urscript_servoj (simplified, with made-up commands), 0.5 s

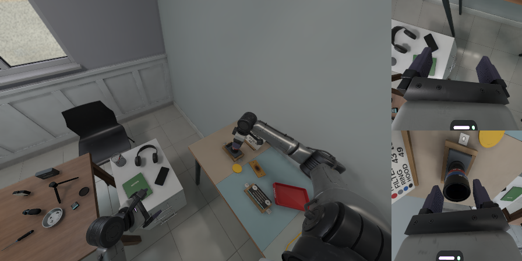R joints -5 58 5 103 59 -95 172, 380 -532 131, 0 0 -100, -29 96 0, 63. L joints 11 2 -19 116 43 -97 122, 427 17 163, 13 -68 -72, -98 0 -18, 94. Torso joints 555. Base. Camera 217 -51 770, 48 -42 -77, -66 -75 0
right: servoj([-0.0893, 1.0207, 0.0830, 1.7999, 1.0324, -1.6667, 3.0008])
right: rq_move(85)
left: servoj([0.1986, 0.0400, -0.3336, 2.0261, 0.7484, -1.6876, 2.1337])
left: rq_move(0)
set_torso([0.555])
set_base([0.000, 0.000, 0.0000])

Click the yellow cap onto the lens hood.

right: servoj([-0.1155, 1.0345, 0.1490, 1.8695, 1.0631, -1.7286, 2.9803])
right: rq_move(58)
left: servoj([0.1987, 0.0400, -0.3334, 2.0278, 0.7487, -1.6893, 2.1351])
